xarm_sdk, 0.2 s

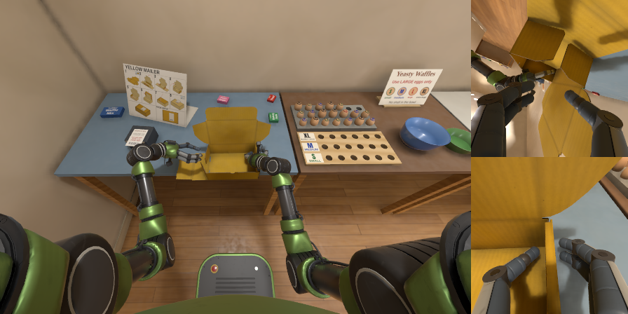R 630 -107 853, 78 -4 -62, 2 -100 9, 30, tips 0 -24 145, 12 23 146, -12 23 146. L 572 171 934, 12 -91 -39, 92 25 -30, 47, tips 0 32 146, 12 -31 147, -12 -31 146. Base. Camera 103 0 1574, 57 0 -82, 0 -100 0
right.set_servo_cartesian([630.2, -107.3, 853.0, 171.3, -51.2, 8.1])
right.set_gripper_position(201)
right.move_thumb(0.0, -24.1, 145.4)
right.move_index(11.5, 22.9, 146.3)
right.move_middle(-11.5, 22.8, 146.4)
left.set_servo_cartesian([572.1, 171.0, 934.0, -143.2, 60.5, 138.2])
left.set_gripper_position(314)
left.move_thumb(0.0, 32.4, 145.6)
left.move_index(11.5, -31.2, 146.7)
left.move_middle(-11.5, -31.4, 146.3)
base.move(0.0, 0.0, 0.0)

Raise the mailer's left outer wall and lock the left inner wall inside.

right.set_servo_cartesian([631.0, -107.5, 847.2, 170.7, -52.6, 8.5])
right.set_gripper_position(199)
right.move_thumb(0.0, -24.0, 145.5)
right.move_index(11.5, 23.3, 146.3)
right.move_middle(-11.5, 22.5, 146.6)
left.set_servo_cartesian([572.4, 206.8, 903.4, -141.9, 53.4, 143.2])
left.set_gripper_position(313)
left.move_thumb(0.0, 32.5, 145.6)
left.move_index(11.5, -31.0, 146.6)
left.move_middle(-11.5, -31.5, 146.3)
base.move(0.1, 0.1, 0.0)
